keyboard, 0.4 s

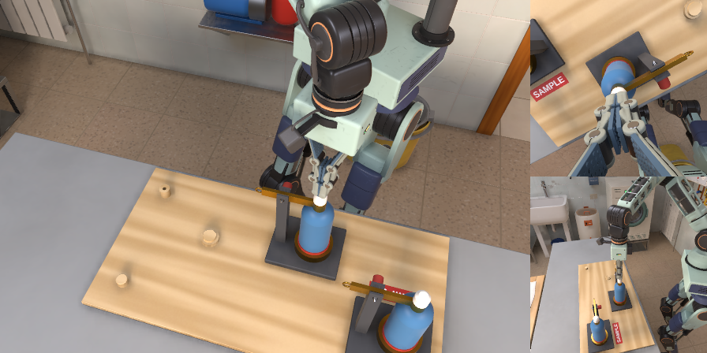R 91 610 458, 0 100 -1, -85 0 52, 0. Camera 1687, 0 79 61, 100 0 0

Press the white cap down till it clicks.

> f15
